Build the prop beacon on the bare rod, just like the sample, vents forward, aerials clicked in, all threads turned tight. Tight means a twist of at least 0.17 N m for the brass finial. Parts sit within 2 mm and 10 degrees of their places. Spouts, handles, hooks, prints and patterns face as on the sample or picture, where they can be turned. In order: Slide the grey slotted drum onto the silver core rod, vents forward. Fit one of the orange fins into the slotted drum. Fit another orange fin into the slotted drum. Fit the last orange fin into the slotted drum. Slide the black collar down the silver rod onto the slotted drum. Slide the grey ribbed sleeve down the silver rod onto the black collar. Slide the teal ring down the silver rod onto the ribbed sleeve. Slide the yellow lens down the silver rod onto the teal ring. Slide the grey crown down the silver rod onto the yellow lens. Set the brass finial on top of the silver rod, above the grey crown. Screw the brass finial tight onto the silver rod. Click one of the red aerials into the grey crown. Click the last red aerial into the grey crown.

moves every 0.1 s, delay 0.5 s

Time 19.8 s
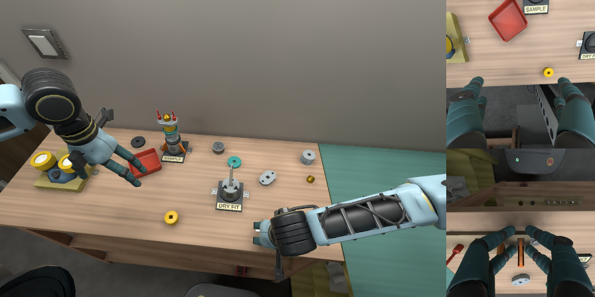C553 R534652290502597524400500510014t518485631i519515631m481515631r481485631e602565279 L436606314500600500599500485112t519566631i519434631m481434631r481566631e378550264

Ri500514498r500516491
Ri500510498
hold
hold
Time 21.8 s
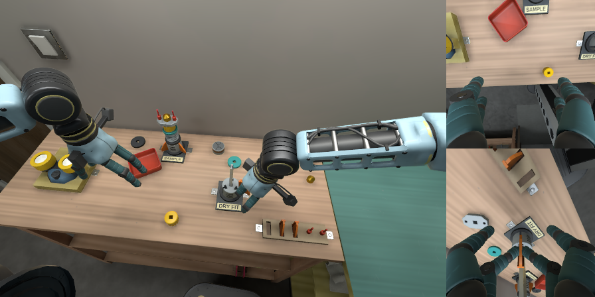C553 R520632315487599510438500422081t518451631i519549631m481508628r481492628e594547286 L436606314500600500599500485112t519566631i519434631m481434631r481566631e379550263

hold
hold
hold
hold
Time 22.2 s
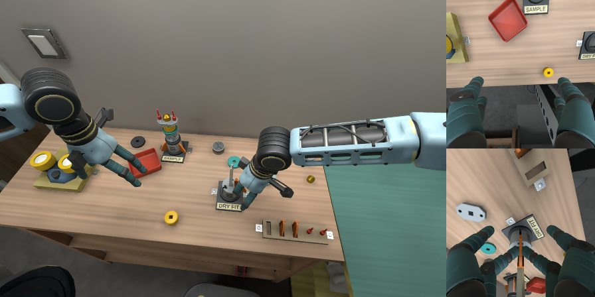C553 R519635317486599510442500419081t518451631i519549631m481508628r481492628e592549287 L436606314500600500599500485112t519566631i519434631m481434631r481566631e378550264

hold
R501500499
R501502498500501499500
R501504498500502499500
R500504498
R500504499
R499504500
R500504500
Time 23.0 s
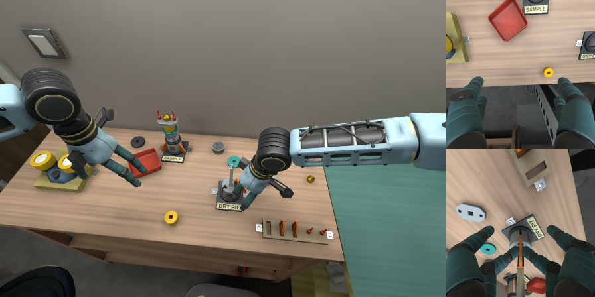C553 R519635317486599510441500419081t518451631i519549631m481508628r481492628e592550287 L436606314500600500599500485112t519566631i519434631m481434631r481566631e378550264

R500504500
R501504499
R501503499
R501499499
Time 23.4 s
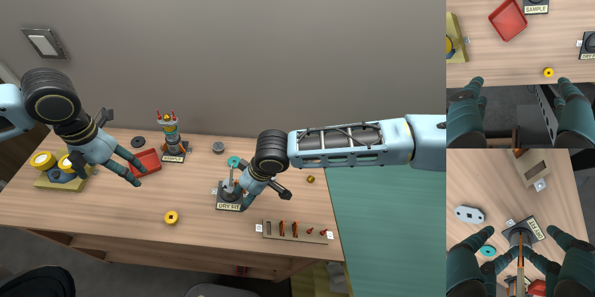C553 R519637317487599510440500420081t518451631i519549631m481508628r481492628e591550288 L436606314500600500599500485112t519566631i519434631m481434631r481566631e378550264

hold
hold
hold
hold
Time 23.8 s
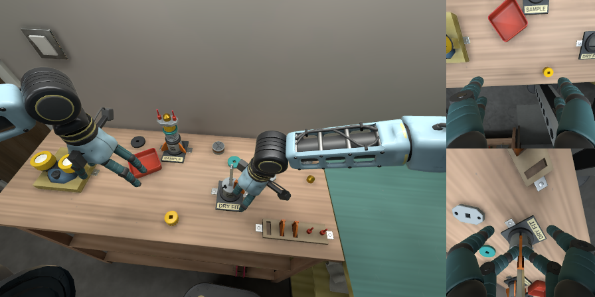C553 R519638317487599510440500420081t518451631i519549631m481507627r481492628e591551288 L436606314500600500599500485112t519566631i519434631m481434631r481566631e378550264

hold
R501496499
R501493499
R501492499
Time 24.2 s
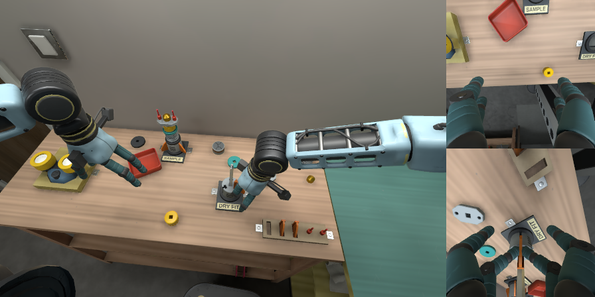C553 R519637317487599510440500420081t518451631i519549631m481507627r481492628e591551288 L436606314500600500599500485112t519566631i519434631m481434631r481566631e379550264

hold
hold
hold
R500499499
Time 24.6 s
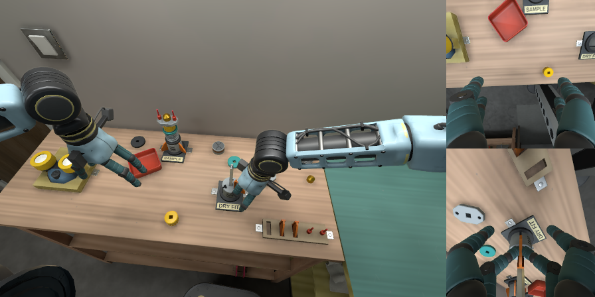C553 R519636317487599510440500420081t518451631i519549631m481507627r481492628e591550288 L436606314500600500599500485112t519566631i519434631m481434631r481566631e378550263

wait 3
R502500498499500499500
R502501498498500498500
R502501499498499498500
R501501500498499498500
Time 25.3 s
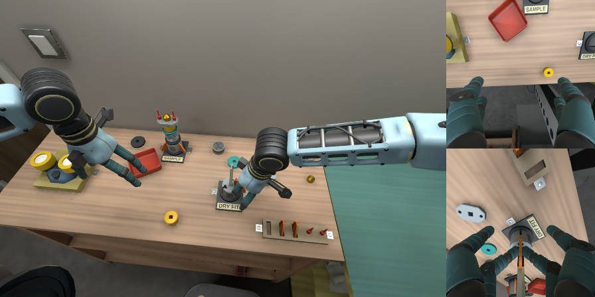C553 R518635317487599510440500420081t518451631i519549631m481507627r481492628e592550288 L436606314500600500599500485112t519566631i519434631m481434631r481566631e378550264

R501502500
R500503499
R500503499500500499500
R500504500
R500504500
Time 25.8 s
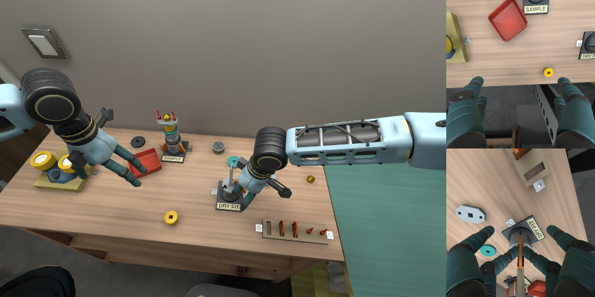C553 R519636317489599508441500419081t518451631i519549631m481507627r481492628e591550288 L436606314500600500599500485112t519566631i519434631m481434631r481566631e378550264

R500504500
hold
hold
R501500498
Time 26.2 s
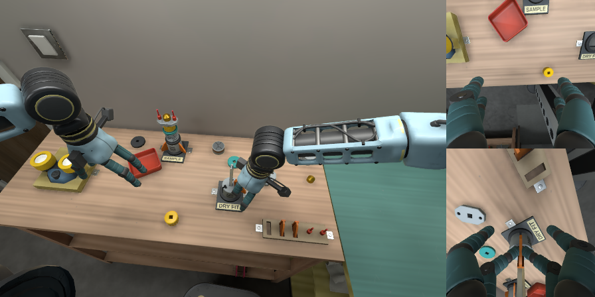C553 R519637317490599507441500419081t518451631i519549631m481507627r481492628e589551289 L436606314500600500599500485112t519566631i519434631m481434631r481566631e378550264

hold
hold
R502502499502500502500
R502505498503500504500
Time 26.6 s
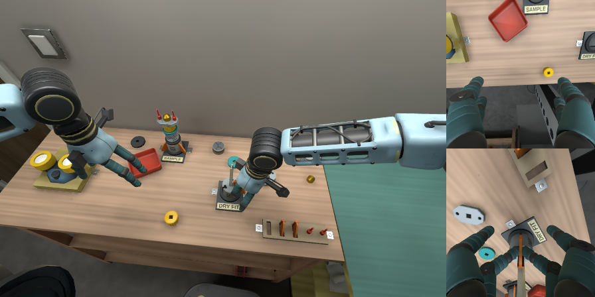C553 R518638317491599507441500419081t518451631i519549631m481507627r481492628e589551289 L436606314500600500599500485112t519566631i519434631m481434631r481566631e378550263

R503509498504500506500
R503512497504500506500
R502516498
R501520498502499502500
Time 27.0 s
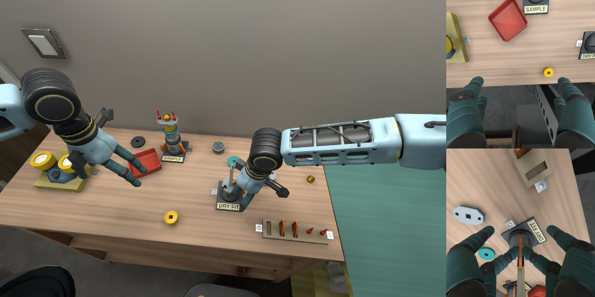C553 R518638317490599507441500419081t518451631i519549631m481507627r481492628e589551289 L436606314500600500599500485112t519566631i519434631m481434631r481566631e378550264

R501519499
R501515499
R501509499
hold
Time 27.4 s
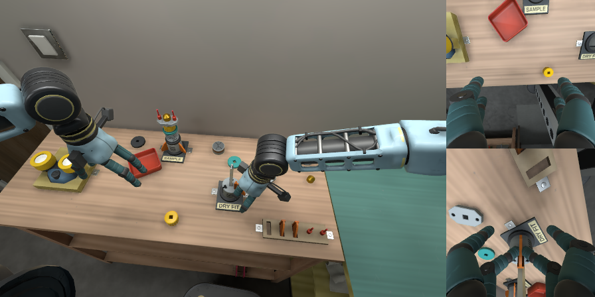C553 R519642317484598511441500419081t518451631i519549631m481507627r481492628e592554287 L436606314500600500599500485112t519566631i519434631m481434631r481566631e378550264

hold
hold
Rm500504500r500498499
Rm500511501r500492499
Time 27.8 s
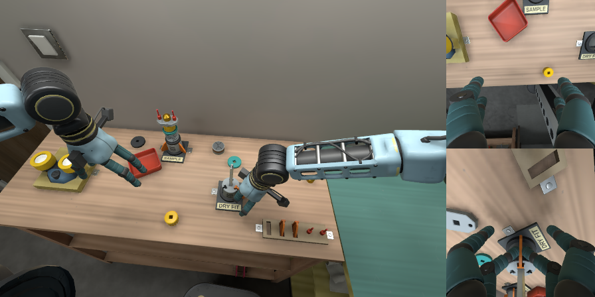C553 R519647317483598512442500419081t518451631i519549631m481507627r481492628e592557287 L436606314500600500599500485112t519566631i519434631m481434631r481566631e378550263

Rm500510500r500493498
Rm500511501r500492499
Rm500502502r500498502
Rm500497502r500502503
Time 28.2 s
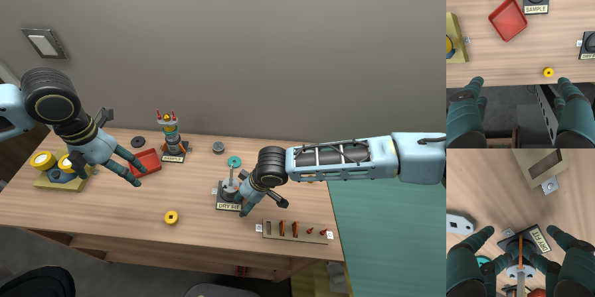C553 R519648317483598512442500419081t518451631i519549631m481508628r481492628e591557287 L436606314500600500599500485112t519566631i519434631m481434631r481566631e378550264

Rm500495502
Rr500501502
Rr500500502
hold
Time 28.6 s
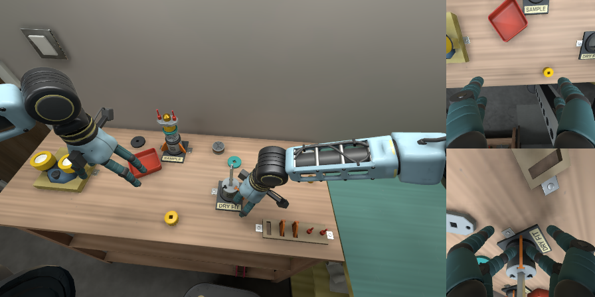C553 R519648317483598512442500419081t518451631i519549631m481519629r481484627e591557287 L436606314500600500599500485112t519566631i519434631m481434631r481566631e378550264

hold
R506492495
R512485490500501500500e513488494
R521477482500505500500e524481488
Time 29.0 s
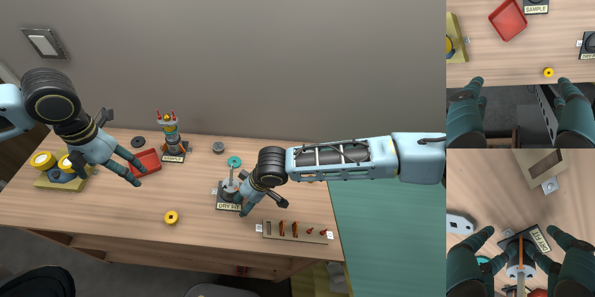C553 R519648317483598512442500419081t518451631i519549631m481515631r481486631e591557287 L436606314500600500599500485112t519566631i519434631m481434631r481566631e378550264

R528474474500512501500
R531478467500523501500
R531483463500534501500
R529490461501542501500
R527493462501546501500
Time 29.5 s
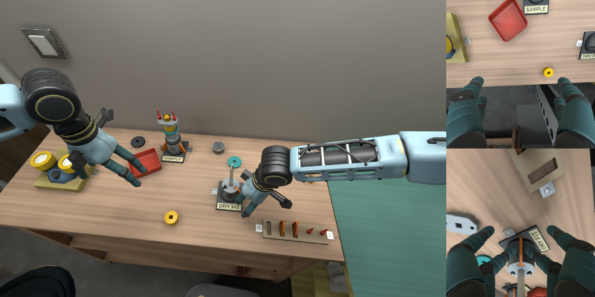C553 R522644314484598512440500420081t518451631i519549631m481515631r481486631e595554285 L436606314500600500599500485112t519566631i519434631m481434631r481566631e379550263

R525494463501547501500
R524495465501545500500
R521502470501539500500e508511489
R516509477501531500500
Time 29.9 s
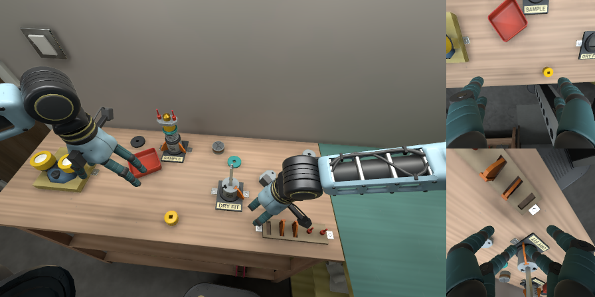C553 R532637303488598518417500444081t518451631i519549631m481514631r481486631e606551277 L436605314500600500599500485112t519566631i519434631m481434631r481566631e378550264

R510514485500520500500
R506515492
R502511497
hold
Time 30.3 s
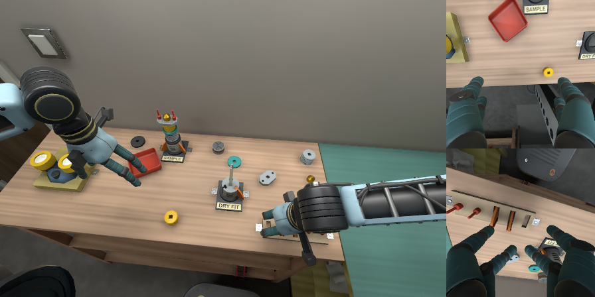C553 R541636292498597524400500492081t518451631i519549631m481514631r481486631e613555271 L436605314500600500599500485112t519566631i519434631m481434631r481566631e378550264

R500502499
hold
hold
hold
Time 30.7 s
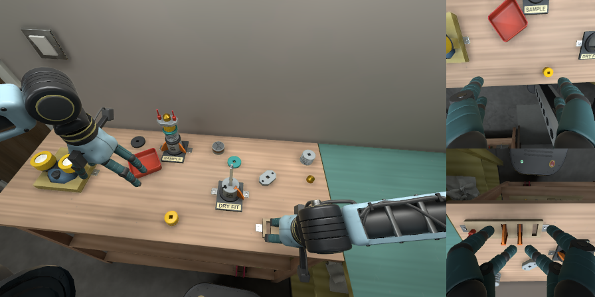C553 R543641289502597524400500509081t518451631i519549631m481514631r481486631e613559270 L436606314500600500599500485112t519566631i519434631m481434631r481566631e378550264

hold
R501507499
R501514500501501500500
R501521500
R501524500
R501521500
R501515499500500500500
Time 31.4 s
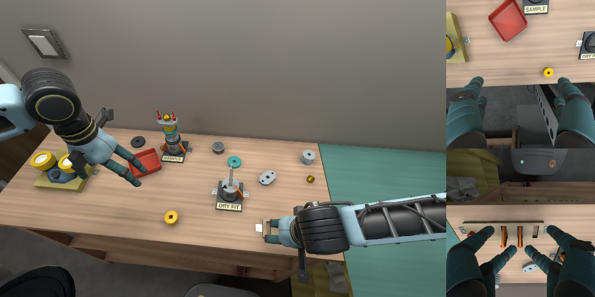C553 R543642289502597524400500509081t518451631i519549631m481514631r481486631e613559271 L436606314500600500599500485112t519566631i519434631m481434631r481566631e378550264

R501509499
hold
hold
hold
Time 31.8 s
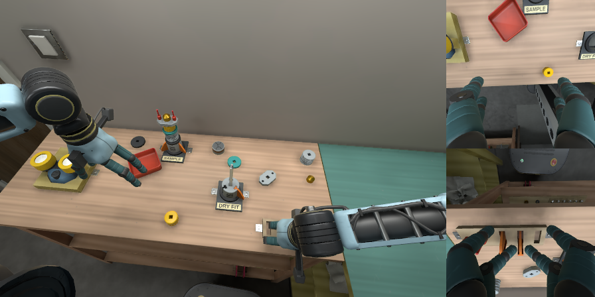C553 R543648289502597524401500510081t518451631i519549631m481514631r481486631e611563271 L436606314500600500599500485112t519566631i519434631m481434631r481566631e378550264

hold
hold
hold
Rm500483492r500517492
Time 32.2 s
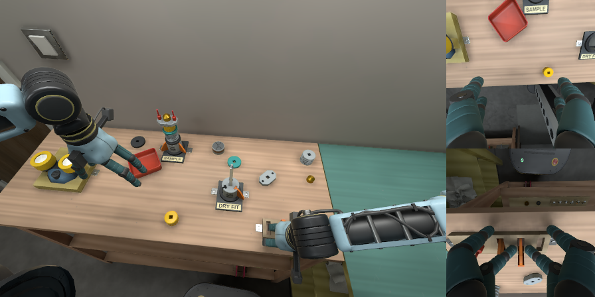C553 R544652289502597524401500510081t518451631i519549631m481514631r481486631e611565271 L436606314500600500599500485112t519566631i519434631m481434631r481566631e378550264

hold
R500500499m500483492r500517492
Rm500484491r500516491
hold
Rr500516491
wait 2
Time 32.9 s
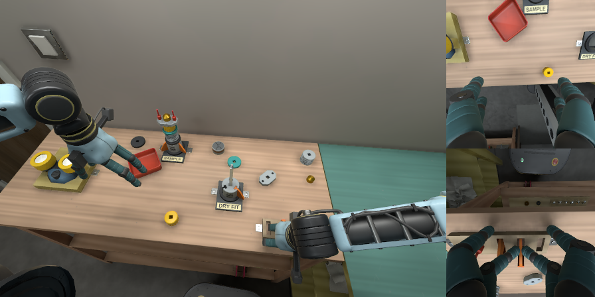C553 R544652289502597524401500510081t518451631i519549631m481508628r481492628e611565271 L436606314500600500599500485112t519566631i519434631m481434631r481566631e378550264

hold
R501490498
R498479498500501500500
R484470498500507500500e490491513
R467467498499515500500e471497528
R449471499499524500500e451508540
R437475501498529500500e436516542
R432480508498533501500e430519537
R433481517499535502500e431516529
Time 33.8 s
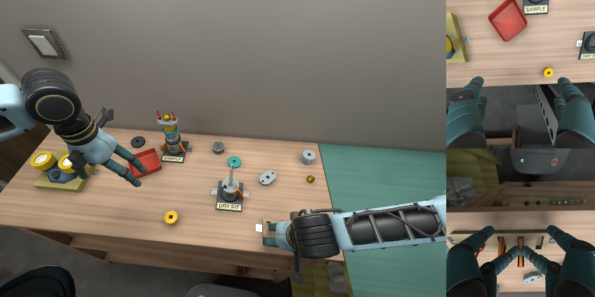C553 R543648289502597524401500511081t518451631i519549631m481508628r481492628e611563272 L436606314500600500599500485112t519566631i519434631m481434631r481566631e378550264

R440482530499535502500
R448484542499535502500
R456486552499534502500
R462489557500532502500
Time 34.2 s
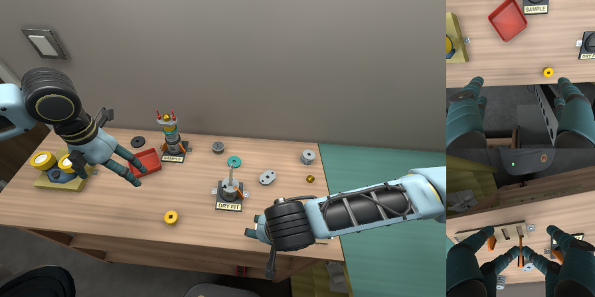C553 R527638289509597521407501537081t518451631i519549631m481508628r481492628e592566285 L436606314500600500599500485112t519566631i519434631m481434631r481566631e378550264

R470496553500527502500
R477503544501521502500
R487510528502514502500
R495513515
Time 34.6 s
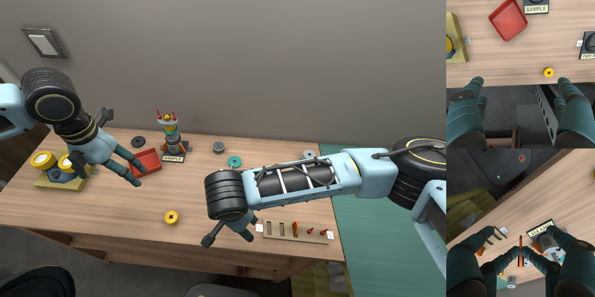C553 R507632300516598514430501572081t518451631i519549631m481508628r481492628e572569291 L436606314500600500599500485112t519566631i519434631m481434631r481566631e379550264

R500511506
hold
hold
hold
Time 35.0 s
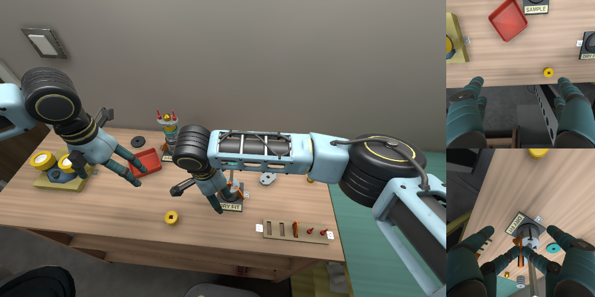C553 R496631316518598507456502590081t518451631i519549631m481508628r481492628e559570292 L437606314500600500599500485112t519566631i519434631m481434631r481566631e379550264

R501500500500500500500
hold
hold
hold
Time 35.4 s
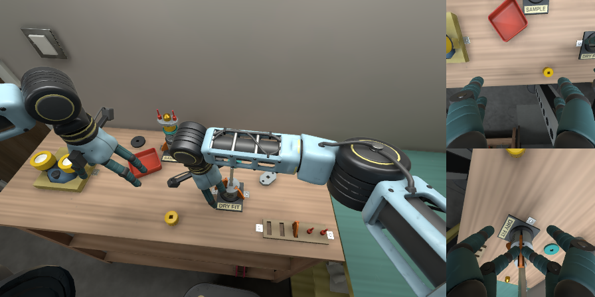C553 R495634319517598508459500591081t518451631i519549631m481508628r481492628e558571292 L437605314500600500599500485112t519566631i519434631m481434631r481566631e379550264

hold
R502501498
R502502498500498500500
R502504498500497500500
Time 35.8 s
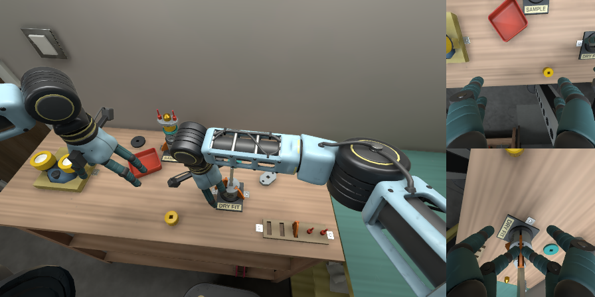C553 R495635319517598507459500591081t518451631i519549631m481508628r481492628e558571291 L436606314500600500599500485112t519566631i519434631m481434631r481566631e379550264

R502504498
R503504498500498501500
R503504499
R503504500
R502505500
R502505499
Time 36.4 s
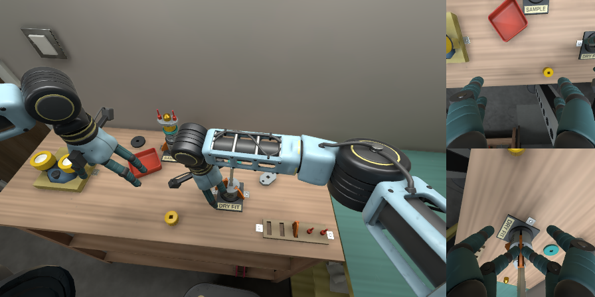C553 R495636319517598508457500590081t518451631i519549631m481508628r481492628e558572291 L436606314500600500599500485112t519566631i519434631m481434631r481566631e379550264

R501499499
hold
hold
R501499499
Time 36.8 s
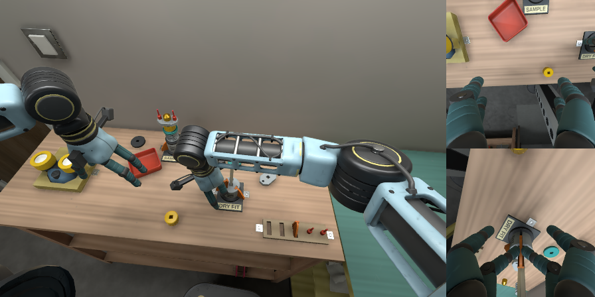C553 R496637319516598508456500590081t518451631i519549631m481508628r481493628e559572291 L437606314500600500599500485112t519566631i519434631m481434631r481566631e379550264

hold
hold
R501496499
R501493499
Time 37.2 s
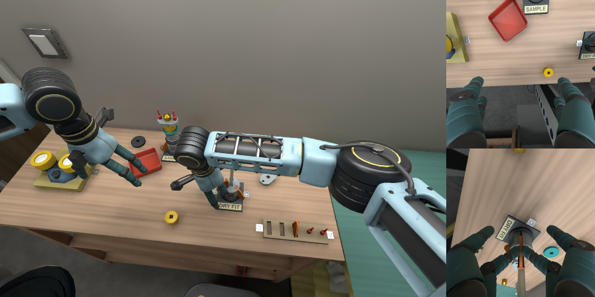C553 R496637319516598508456500590081t518451631i519549631m481508628r481493628e559572291 L437606314500600500599500485112t519566631i519434631m481434631r481566631e379550264

R501493499
R501495499
hold
hold
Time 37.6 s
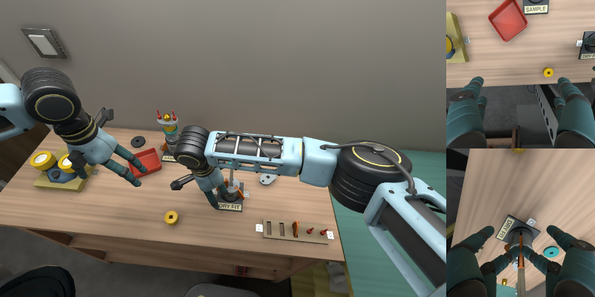C553 R496637319516598508456500590081t518451631i519549631m481508628r481493628e559572291 L436606314500600500599500485112t519566631i519434631m481434631r481566631e379550264

hold
hold
hold
hold
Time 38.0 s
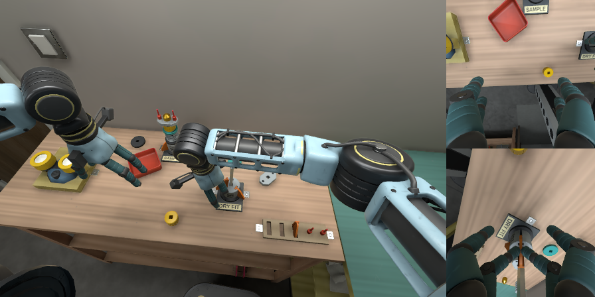C553 R496635319516598508456500590081t518451631i519549631m481508628r481493628e559571291 L436606314500600500599500485112t519566631i519434631m481434631r481566631e379550264

R500500498500500501500
R500501498499500502500
R500501497499499502500
R501502498499499502500
R501502498
R502503499
R502503499500500501500
R503504500
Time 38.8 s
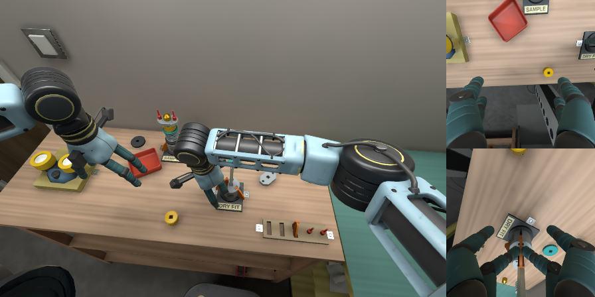C553 R496635319515599507456500590081t518451631i519549631m481508628r481493628e560572291 L436606314500600500599500485112t519566631i519434631m481434631r481566631e379550264

R502504500
R502504499
R501499499
hold
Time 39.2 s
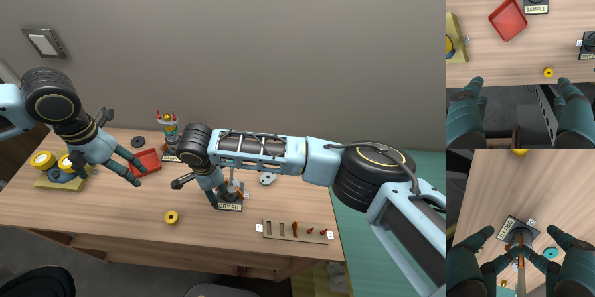C553 R496636319513599507455500589081t518451631i519549631m481508628r481493628e561572291 L436606314500600500599500485112t519566631i519434631m481434631r481566631e379550264

hold
hold
hold
hold
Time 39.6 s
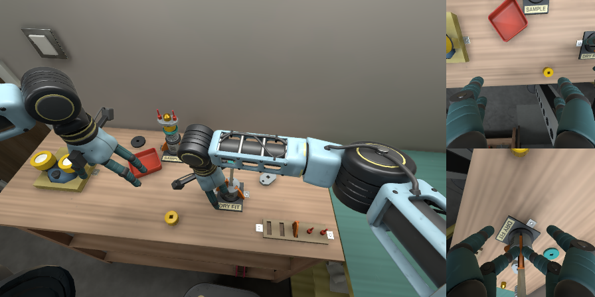C553 R496637319513599507455500589081t518451631i519549631m481508628r481493628e561573291 L437606314500600500599500485112t519566631i519434631m481434631r481566631e379550264

R501497499
R502494499
R501493499
R501495499
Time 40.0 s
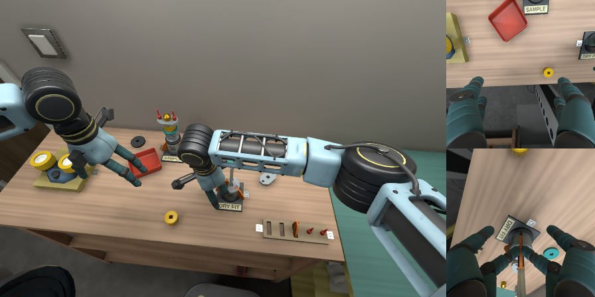C553 R496636319513599507455500589081t518451631i519549631m481508628r481493628e561573291 L436606314500600500599500485112t519566631i519434631m481434631r481566631e379550264

hold
hold
hold
hold
